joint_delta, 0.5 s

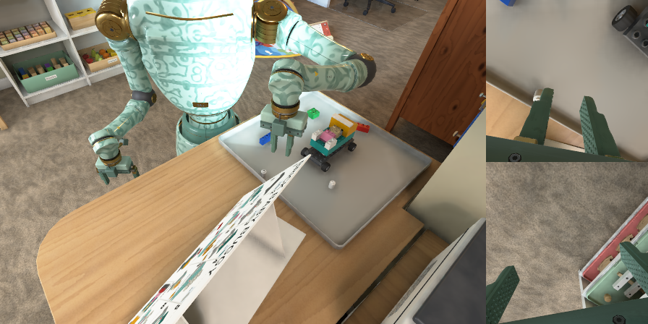R joints 5 -2 11 111 137 124 125, 372 -294 559, 0 0 -100, 0 100 0, 110. L joints 85 57 -61 120 127 -131 82, 489 271 868, 9 3 -100, 41 91 7, 30. Torso joints 183. Base. Camera 1057 169 1440, -67 0 -74, -2 100 1

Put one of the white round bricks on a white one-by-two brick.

L452392511399483472262500 B500500500
